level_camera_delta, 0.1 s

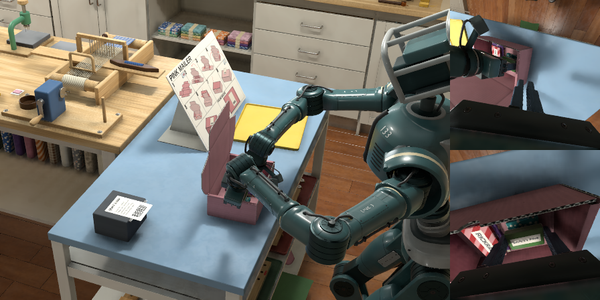R 75 1163 1486, -26 96 7, -28 -1 -96, 71. L 60 1053 1342, -1 85 53, -33 50 -80, 8. Base. Camera 1199, 1 56 83, 100 -3 0

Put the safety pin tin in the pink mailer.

R500500500500500500481 L500500500500500500501 B500500500
